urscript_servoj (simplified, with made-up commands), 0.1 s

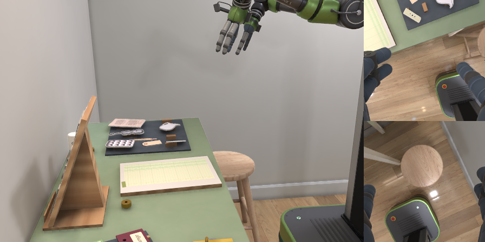R joints 38 -17 117 44 -92 70, 401 -360 249, 35 -13 -93, -35 -93 0, 126, tips 0 -75 146, 12 74 147, -12 74 147. L joints -2 10 105 39 -107 76, 559 129 334, 34 0 -94, -38 -91 -14, 84, tips 0 51 146, 12 -50 147, -12 -50 147. Torso joints 845. Base. Camera 795 1440 540, -6 -94 -33, -100 7 -2
right: servoj([0.6574, -0.2897, 2.0385, 0.7708, -1.6088, 1.2214])
right: rq_move(0)
right: set_thumb([0.000, -0.075, 0.146])
right: set_index([0.012, 0.074, 0.147])
right: set_middle([-0.012, 0.074, 0.147])
left: servoj([-0.0366, 0.1687, 1.8320, 0.6746, -1.8736, 1.3235])
left: rq_move(84)
left: set_thumb([0.000, 0.051, 0.146])
left: set_index([0.012, -0.050, 0.147])
left: set_middle([-0.012, -0.050, 0.147])
set_torso([0.845])
set_base([0.000, 0.000, 0.0000])

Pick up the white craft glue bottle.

right: servoj([0.6627, -0.2869, 2.0342, 0.7720, -1.6112, 1.2169])
left: servoj([-0.0410, 0.1693, 1.8317, 0.6730, -1.8717, 1.3273])
left: set_thumb([0.000, 0.052, 0.146])
set_base([0.000, 0.048, -0.0004])
